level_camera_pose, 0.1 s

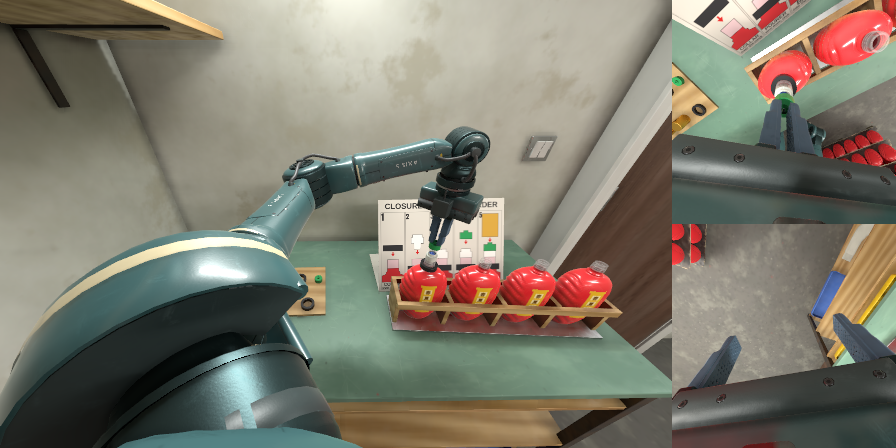R 455 246 -142, 0 100 0, -56 0 83, 110. L 236 309 424, 0 100 0, 72 1 -70, 8. Base. Head 56 32. Camera 590, 0 54 84, 100 0 0
R614562214500600500444500583110 L559577356500600500572501430008 B500500500 E500500

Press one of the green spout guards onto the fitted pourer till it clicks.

R614562215 L559580356500600500572501430007
